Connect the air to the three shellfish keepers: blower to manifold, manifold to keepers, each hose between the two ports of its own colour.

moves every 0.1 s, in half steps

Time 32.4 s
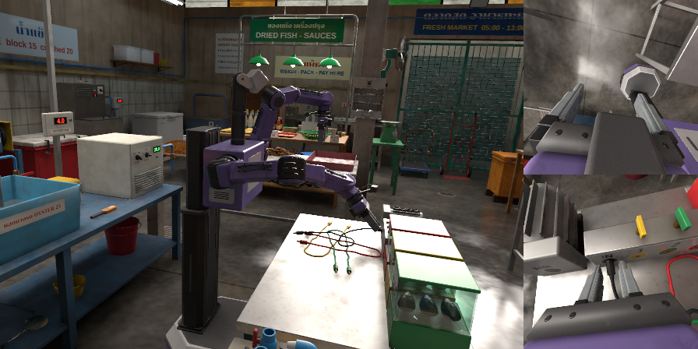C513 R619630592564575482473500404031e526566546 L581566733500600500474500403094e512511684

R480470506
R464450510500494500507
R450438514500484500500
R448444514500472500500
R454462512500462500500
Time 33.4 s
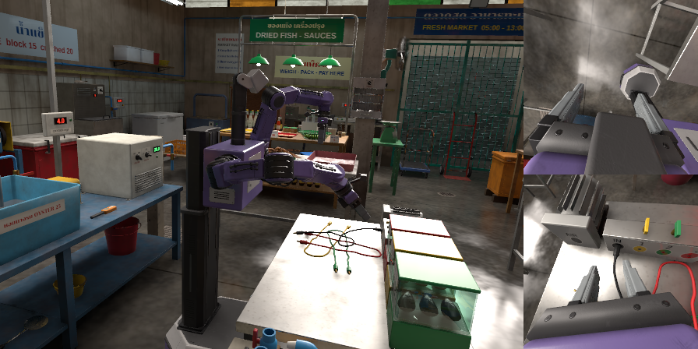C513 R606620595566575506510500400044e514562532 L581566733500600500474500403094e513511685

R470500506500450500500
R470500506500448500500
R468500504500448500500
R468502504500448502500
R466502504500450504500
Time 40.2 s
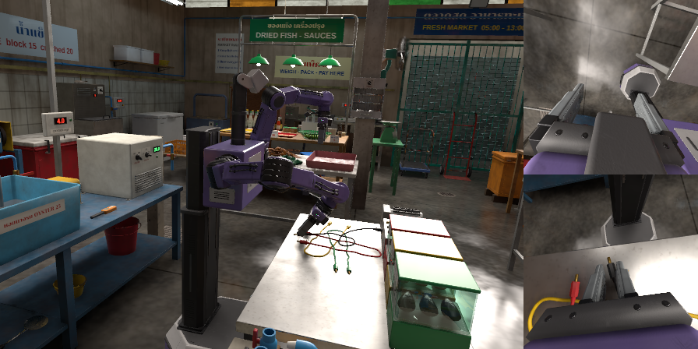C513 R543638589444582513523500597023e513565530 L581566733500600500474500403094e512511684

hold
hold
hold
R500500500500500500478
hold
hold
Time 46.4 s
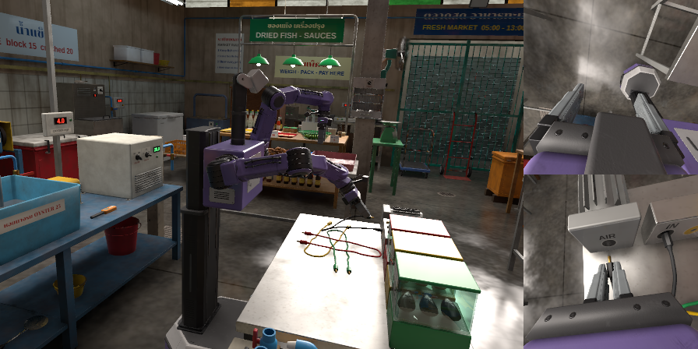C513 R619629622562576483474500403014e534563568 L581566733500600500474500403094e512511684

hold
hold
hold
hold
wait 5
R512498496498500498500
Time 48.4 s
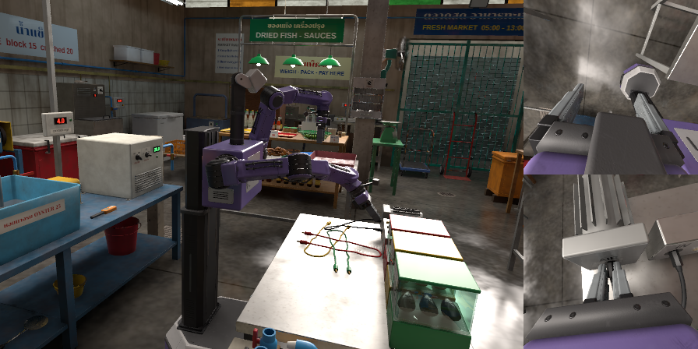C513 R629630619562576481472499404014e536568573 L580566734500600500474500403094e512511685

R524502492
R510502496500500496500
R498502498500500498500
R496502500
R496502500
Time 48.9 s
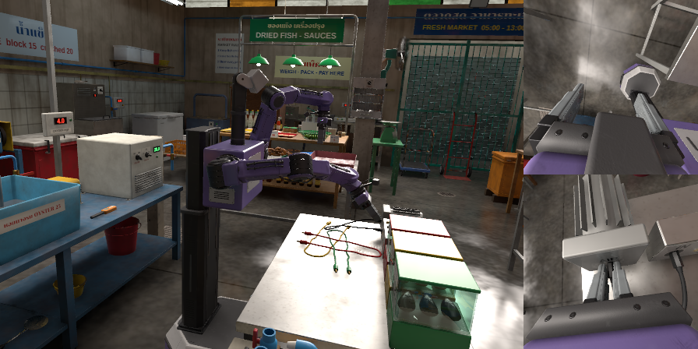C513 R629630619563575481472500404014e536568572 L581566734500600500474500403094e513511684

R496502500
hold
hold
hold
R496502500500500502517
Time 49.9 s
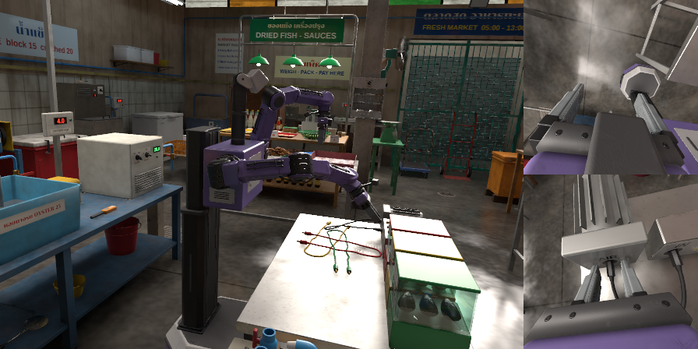C513 R628630619563575481472499404038e536567572 L581566733500600500474500403094e512511684

R460450496500506500507
R442438476500516500500
R434442448500528500500
R437462418500540500500
R441482398500546500500
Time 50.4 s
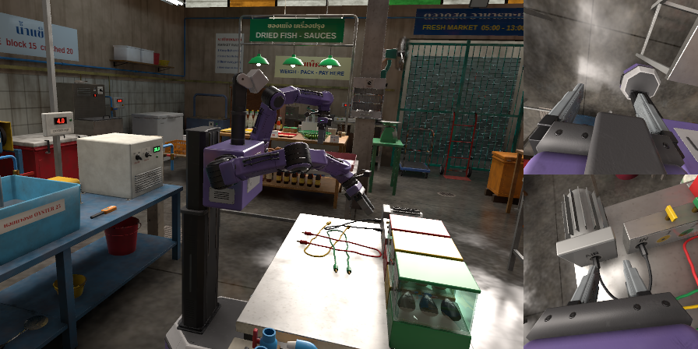C513 R617620611560575473459500409045e532558565 L581566734500600500474500403094e513511685

R445496386500552500500
R447500382500552500500
R447500380500554500500
R447500380498554500500
R445500380498554500500
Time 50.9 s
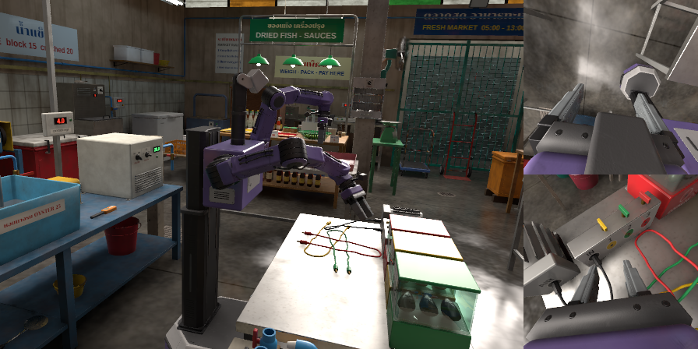C513 R608620591550575456433500426045e527553556 L581566733500600500474500403094e513511685

R445502380498554500500
R443502382500554500500
R443502382500554500500
R443500382498554500500
R443500384498554500500
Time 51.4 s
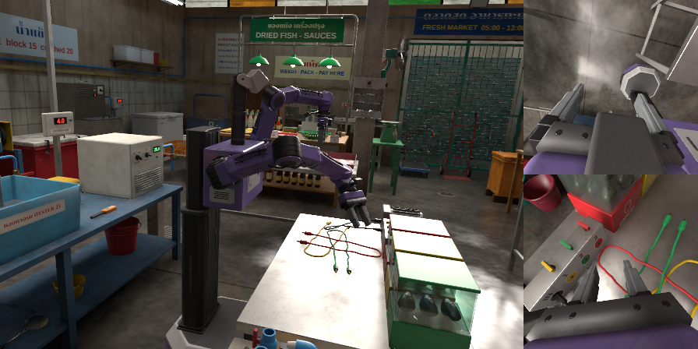C513 R596620566530574440410500456045e522550548 L581566733500600500474500403094e513511685

R443500384498552502500
R443500386498552502500
R443502386500552500500
R443504388498552500500
R445510388498552500500
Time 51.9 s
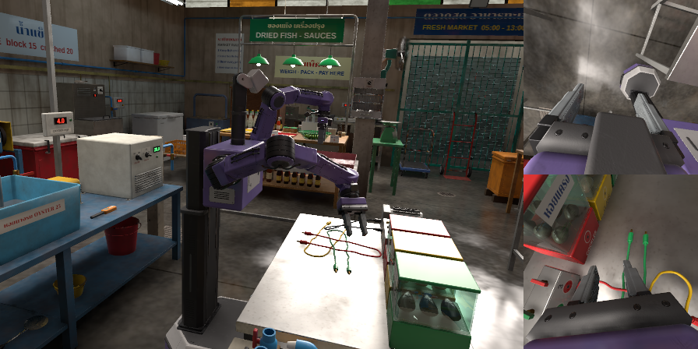C513 R586620544507574433401500489045e516549540 L581566733500600500474500403094e513511685

R445522394498550500500
R449538400498548500500
R455548414500540500500
R464552430500532502500
R474542452500522500500
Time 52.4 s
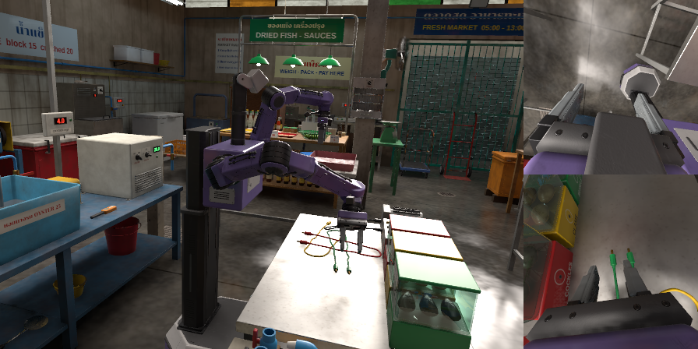C513 R577628526488574434402500518045e512553533 L581566733500600500474500403094e513511685

R486526474
hold
hold
hold
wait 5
R498512490500498502485
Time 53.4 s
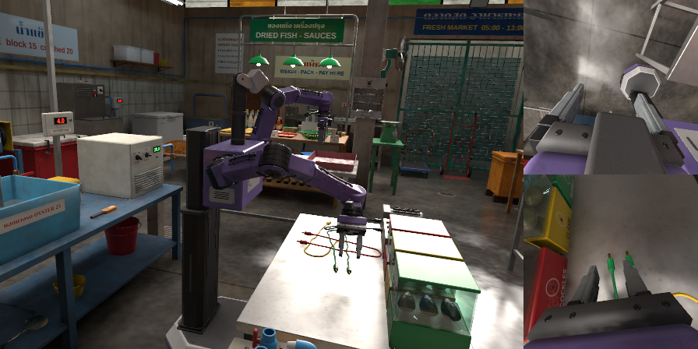C513 R576630524486574434402500521045e512555532 L581566733500600500474500403094e513511684

R498524482500496502479
R496536476
R496540478500496500500
R496536482
R496530488
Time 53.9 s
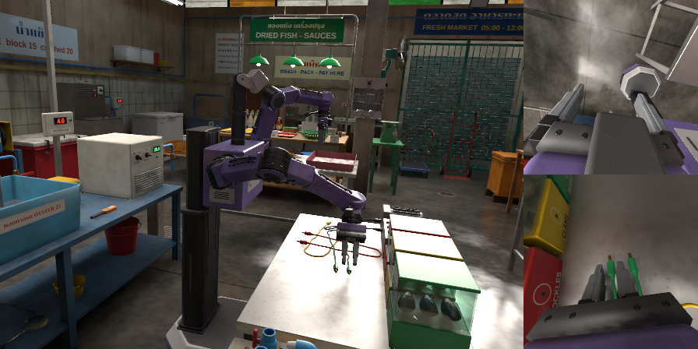C513 R575636521487574434402500519024e512559531 L581566733500600500474500403094e513511684

hold
R500510496
hold
hold
hold
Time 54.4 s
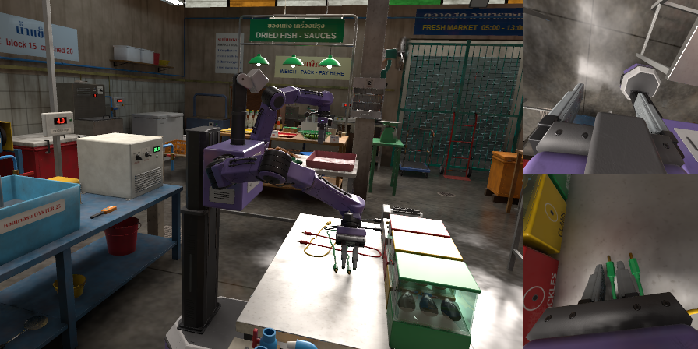C513 R575638520487574434402500519024e512560530 L581566733500600500474500403094e513511685

R500500500500500500477
hold
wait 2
R500496500
R500474496500496500500
R500446488500492500500
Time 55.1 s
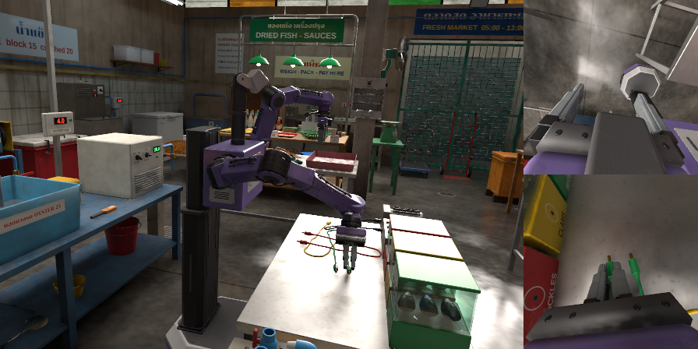C513 R575638520487574434402500519013e512560530 L581566733500600500474500403094e513511684

R500412472500482500500
R500388456500474500500
R502390434500464500500
R503406420500456500500
R501434406498450500500
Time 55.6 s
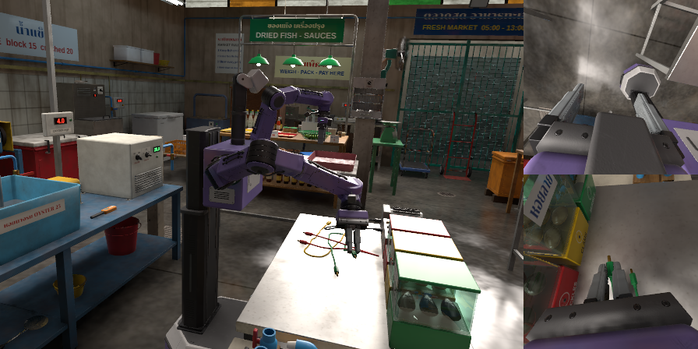C513 R575620511499574433400500501013e500551525 L581566734500600500474500403094e513511685

R501454400498448500500
R501470400498446500500
R499478400500446500500
R497482402500446500500
R493488404500446500500
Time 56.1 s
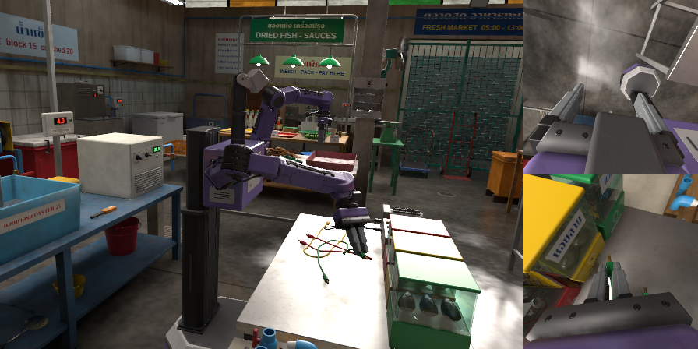C513 R575613491523574437406499466013e481555515 L581566733500600500474500403094e513511685

R489494406498446500500
R485500410498446498500
R481506412498448498500
R477510414500448498500
R473516416500448500500
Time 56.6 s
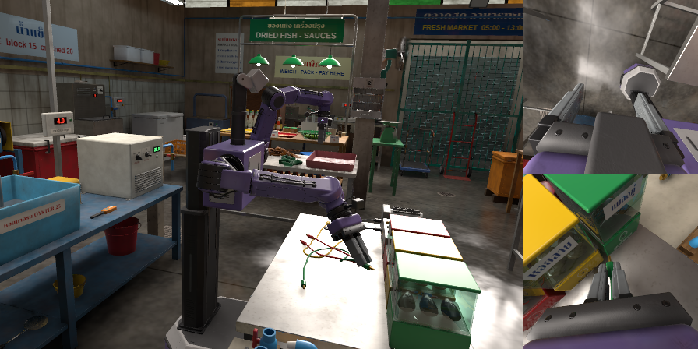C513 R573613474544574448424500435013e465567510 L581566733500600500474500403094e513511685

R471520418500446500500
R469524420500446500500
R469528422500446500500
R473534426500448500500
R480542432498452498500
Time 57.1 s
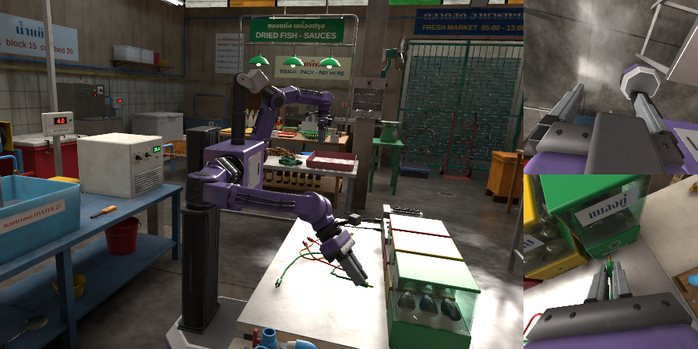C513 R567618458559574468452500412013e458575509 L581566733500600500474500403094e513511685

R500558446498460498500
R518568462498468498500
R532562476498478500500
R538544484
R530524492
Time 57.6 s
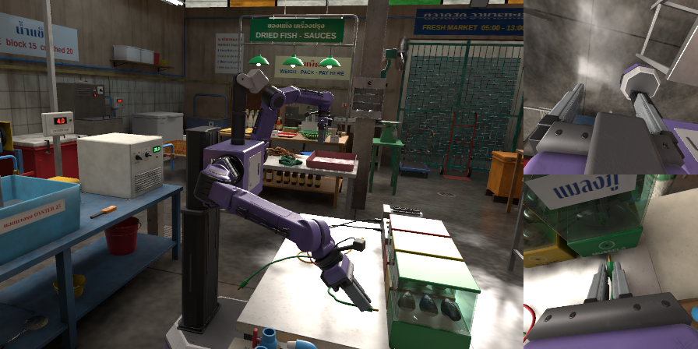C513 R569628451564574480470500404013e467573509 L581566733500600500474500403094e512511684

hold
hold
hold
hold
hold
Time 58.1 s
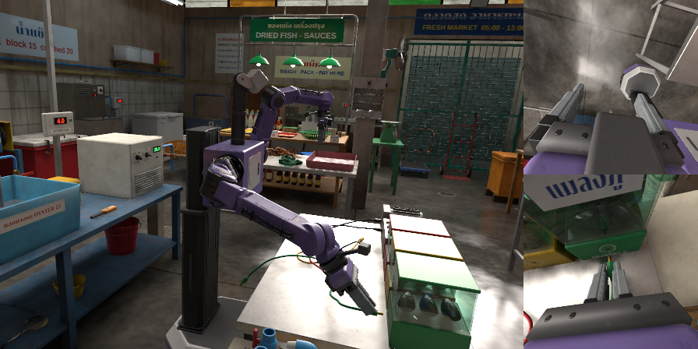C513 R572630450565574480472499404013e470572510 L581566733500600500474500403094e512511684

hold
hold
hold
hold
hold
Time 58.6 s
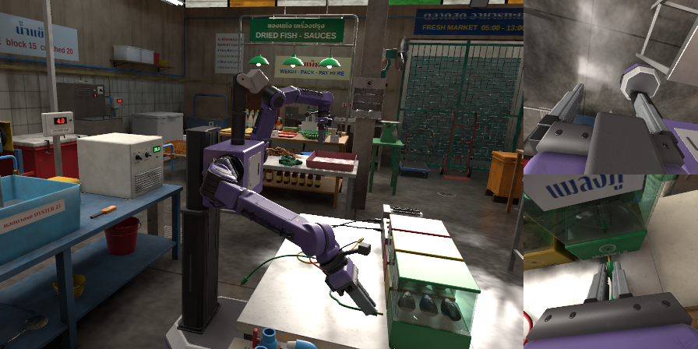C513 R572630450565574480472499404013e470572510 L581566733500600500474500403094e513511684

hold
hold
R510500496500498498500
R520500494
R526500494
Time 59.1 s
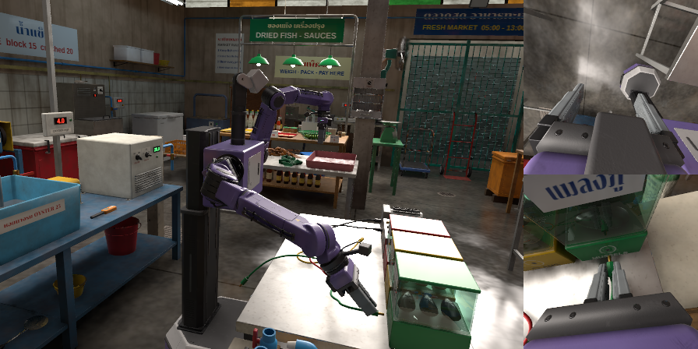C513 R573630450565573481472500404013e471572510 L581566733500600500474500403094e513511684

R528500494500498498500
R530498492
R532498490500500496500
R536496490
R540496488498500494500
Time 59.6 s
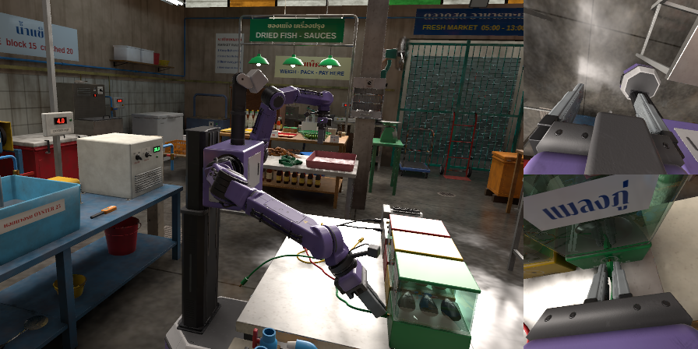C513 R578630448566573482473501404013e478573511 L580566734500600500474500403094e513511684

R536496490
R528500490
R526498492 L504502498
R522500494 L506502498
R510500498496500498500
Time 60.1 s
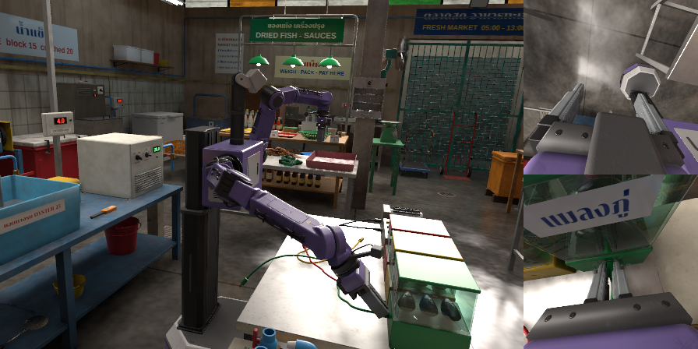C513 R579630448566573482473501404013e482573511 L580566734500600500474500403094e512511684

R498500502498500500500
R494500502
hold
R496500502 L502500500
hold
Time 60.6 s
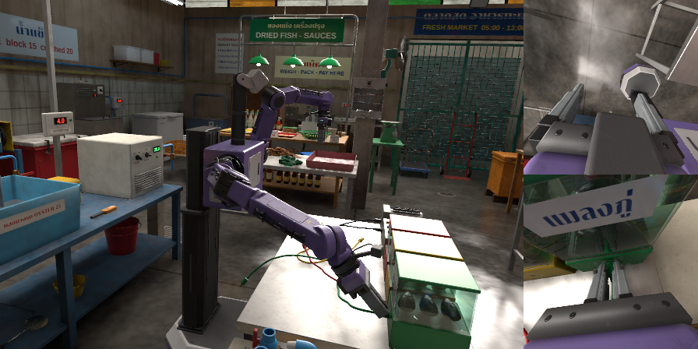C513 R579630448566573481473500404013e480573511 L580566734500600500475500403094e513511685

R496500502500500500500 L502500498
hold
hold
L500500500
R494500502502500500517
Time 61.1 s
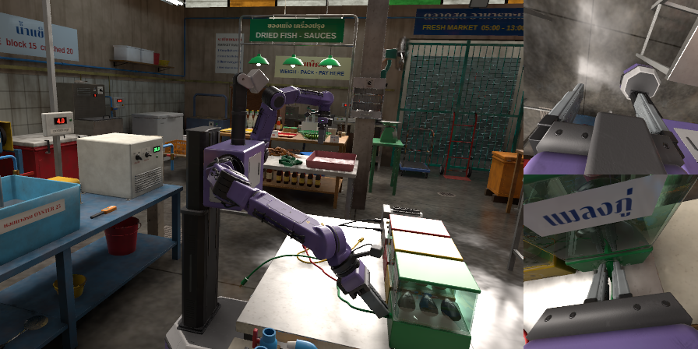C513 R579630448566573481473500404013e479573511 L581566733500600500474500403094e513511685

hold
hold
R500500500
R502498502500498500507 L498500502
R490480506
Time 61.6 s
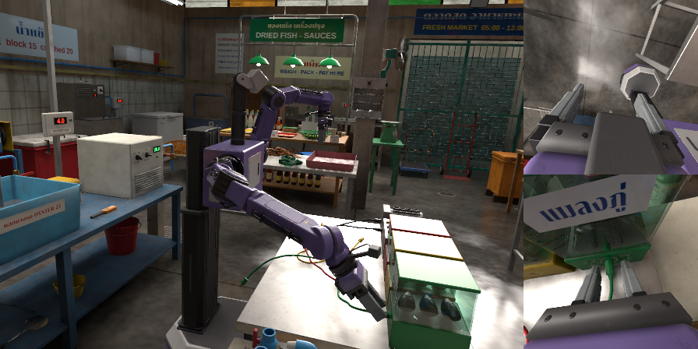C513 R578630448566573482473501404037e478573511 L581566733500600500474500403094e513511684

R476458516500498500507 L498500502
R468442544500492500500
R471438576500484500500
R493454612500472502500
R513472636500464502500
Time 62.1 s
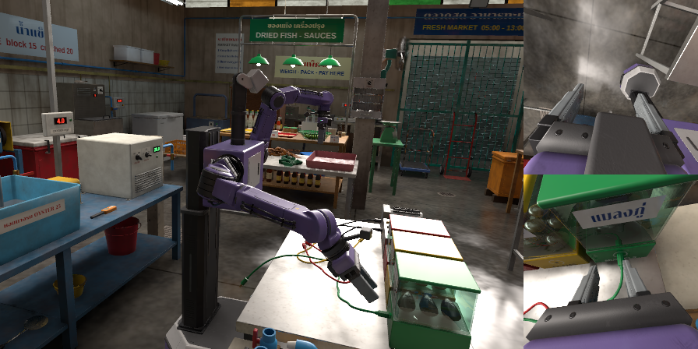C513 R573621457567573486479500402044e466571509 L581566733500600500474500403094e512511685

R529490652500458502500
R535498658500456500500
R535500660500456500500
R535500660500456500500
R535500660500456500500
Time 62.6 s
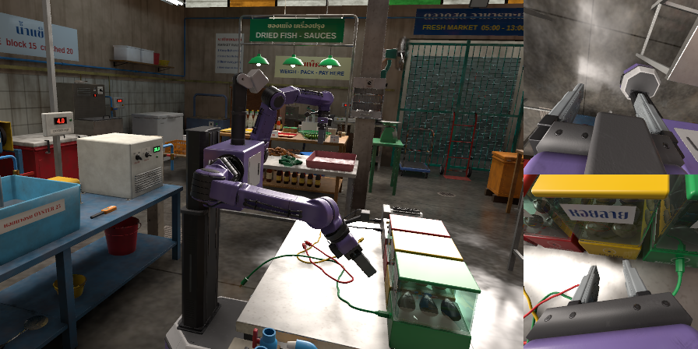C513 R580620487568573504507499400044e462572509 L581566733500600500474500403094e512511685

R535500660502454500500
R533502660502454502500
R533502660502454502500
R533500660500456500500
R533500660500456500500
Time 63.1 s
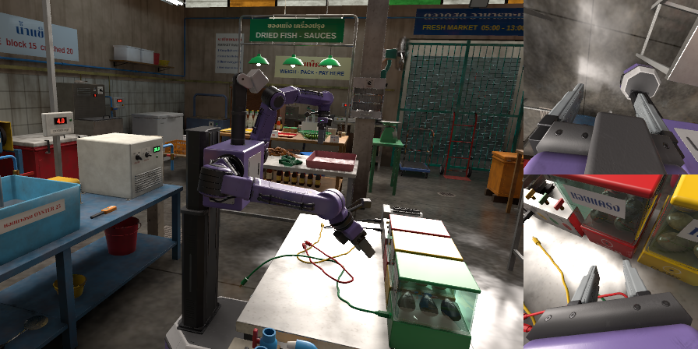C513 R586620517563574524536500407044e469568510 L581566733500600500474500403094e512511685

R531500658500456500500
R531502658502456500500
R531500658502456500500
R531500656500456500500
R531506654500456500500
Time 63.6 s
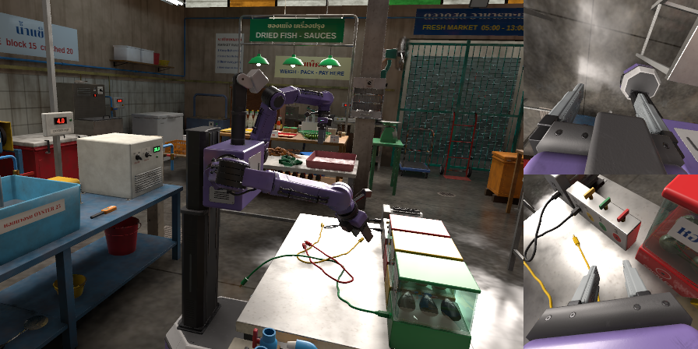C513 R592620548553574541561500421044e482563513 L581566733500600500474500403094e512511685

R529514650500456500500
R525530640500458500500
R521544622500460500500
R517550596500466500500e570518530
R514548570502474500500e556518526
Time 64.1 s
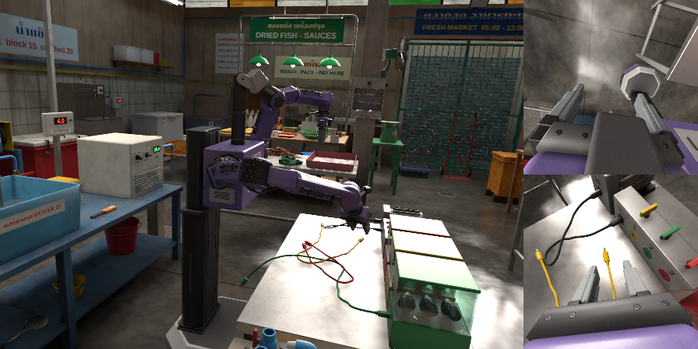C513 R597626574539575554581500441044e498564519 L581566734500600500474500403094e512511685

R508534542502484498500
hold
hold
hold
hold
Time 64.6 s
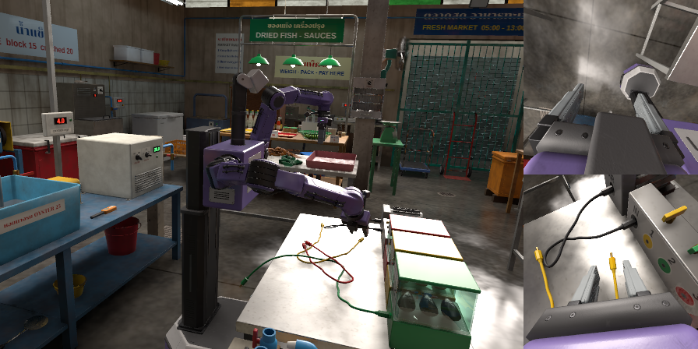C513 R598630579536574557585499447044e502565521 L581566733500600500474500403094e512511685

hold
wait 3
R506512508500500502486
R514526516500502502479
R518536520
R516540518
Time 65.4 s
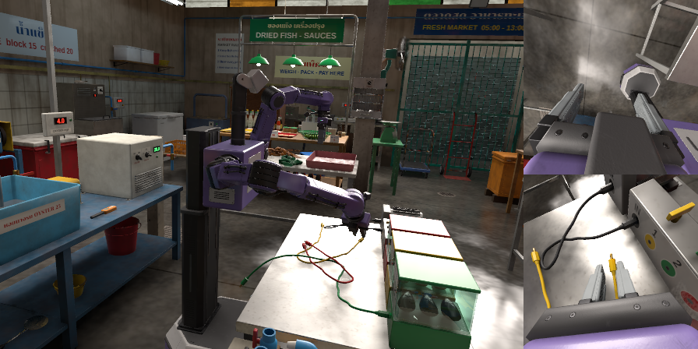C513 R600633581536574557584500446023e505566523 L581566733500600500474500403094e512511685

R512536514
R506530510
hold
R502510502498500500500
hold
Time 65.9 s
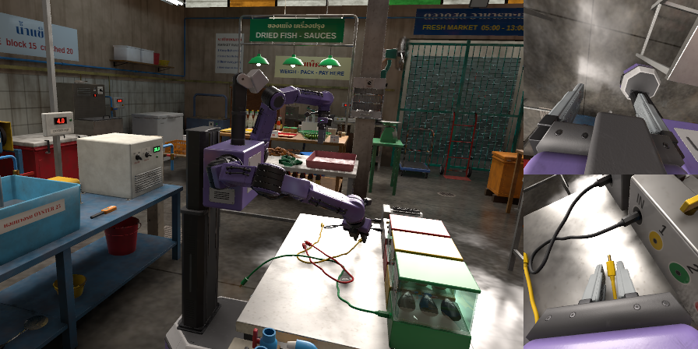C513 R601638583536574557584500446023e507569524 L581566733500600500474500403094e512511685

hold
hold
R500498500500500500477
hold
hold
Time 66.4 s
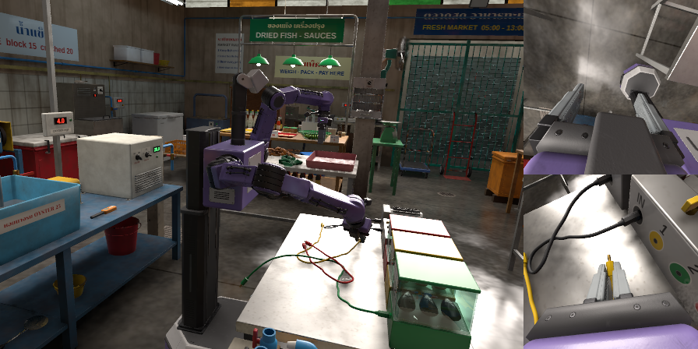C513 R601639583536575556584500446013e508569524 L581566733500600500474500403094e512511685

hold
hold
Re496508496
Re496516494
R500498500e494522492
R502478500500506500500e490506492
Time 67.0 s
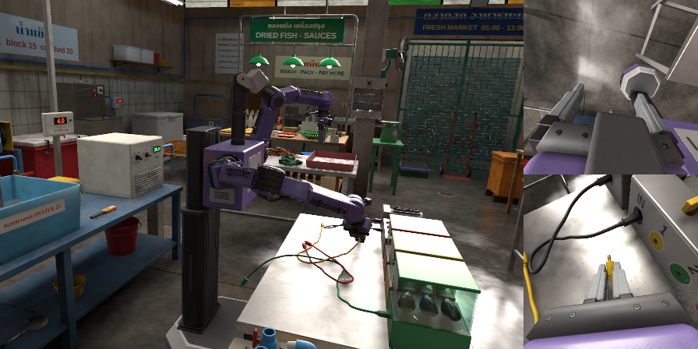C513 R601638583536575556584500446013e507570524 L581566733500600500474500403094e512511685

R504456500500514500500
R508440502500526500500
R508438502500538500500
R508452504500546500500
R506470502500550500500
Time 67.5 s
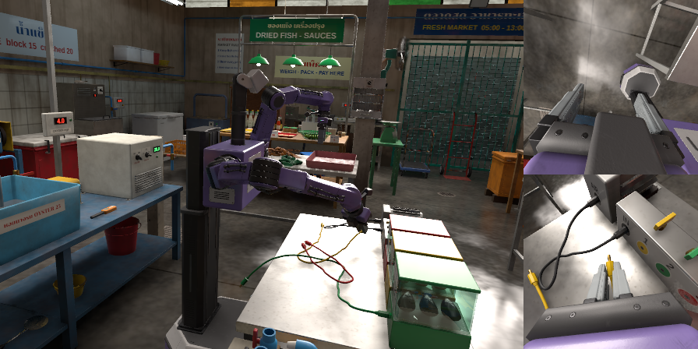C513 R603629583546575547571500430013e504564523 L581566733500600500474500403094e512511685

R504486504500552500500
R504494504500552500500
R502498504500552500500e514398562
R502498502500554500500
R500500500500554500500e521394594
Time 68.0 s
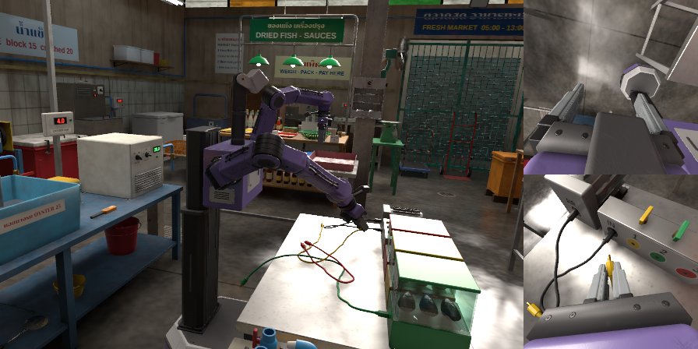C513 R603628584560575529544499410013e506548531 L581566733500600500474500403094e512511685

R498500498502554500500
R498500498502554500500
R500500500502554498500
R500498500500554498500
R500498500500554498500
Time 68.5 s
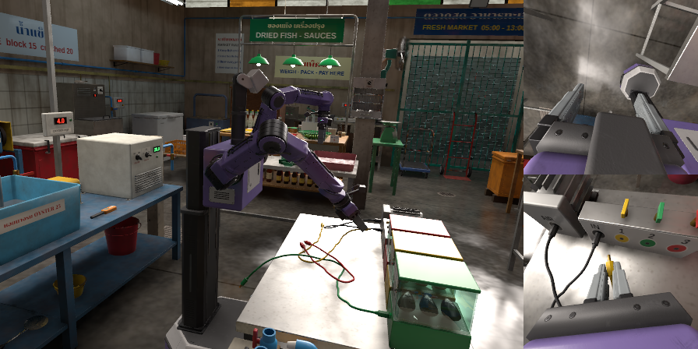C513 R603628583566575506510500400013e509538542 L581566733500600500474500403094e512511685

R500500500500554498500
R502502500500552498500
R514508496500548500500
R528514490500540500500
R538516486500530500500
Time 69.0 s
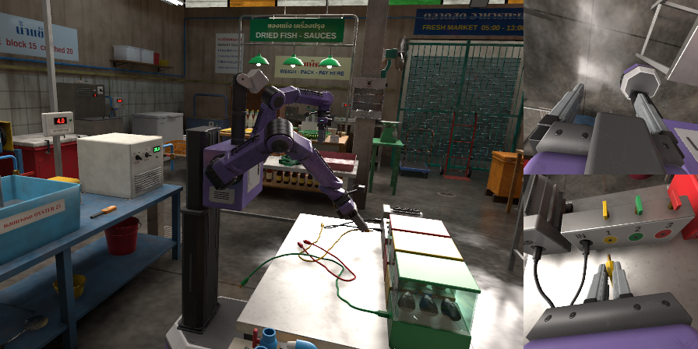C513 R605629583565574485478500403013e515538549 L581566733500600500474500403094e512511685

R540514486
R530506490
R518502494
hold
hold
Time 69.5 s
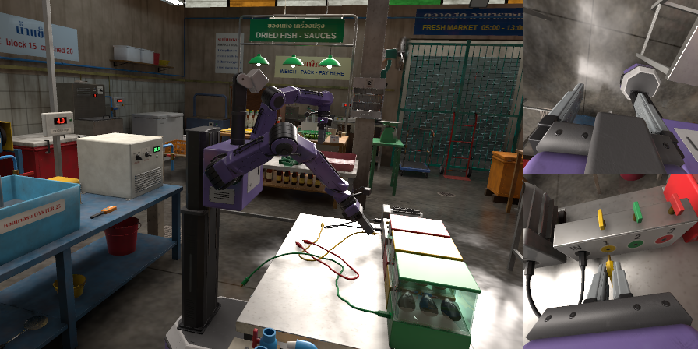C513 R610630581565574481473500404013e518541552 L581566733500600500474500403094e512511685

R500500500500502500500
hold
hold
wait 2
R508500496502500500500
R516500494
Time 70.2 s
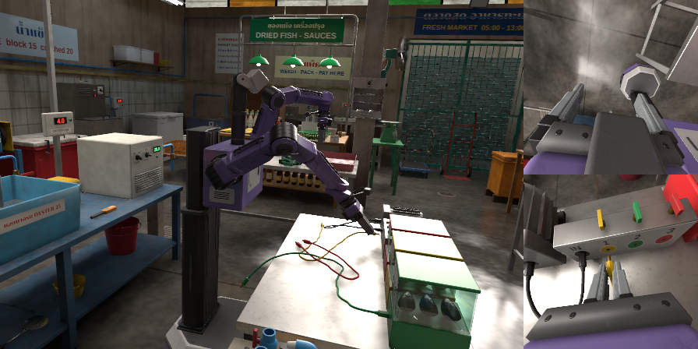C513 R611630581564574481472500404013e519541552 L581566733500600500474500403094e512511685

R522500492
R524498492
R528498492
R532498490500502498500
R536498488
